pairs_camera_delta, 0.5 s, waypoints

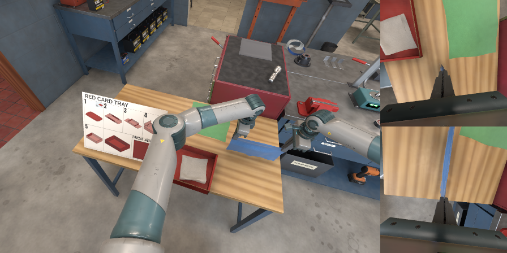R 465 110 870, -5 51 86, 26 -83 50, 2. L 229 52 893, -4 51 86, 26 -82 50, 2. Base. Camera 1650, 8 -62 -78

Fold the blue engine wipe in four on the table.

R: position x=+1 y=-1 z=+6 rotation rx=-0.4 ry=+0.0 rz=+0.0 grip=+1 | L: position x=+0 y=-1 z=+6 rotation rx=-0.1 ry=-0.3 rz=+0.1 | base forward=-6 left=+1 turn_left=+0.0
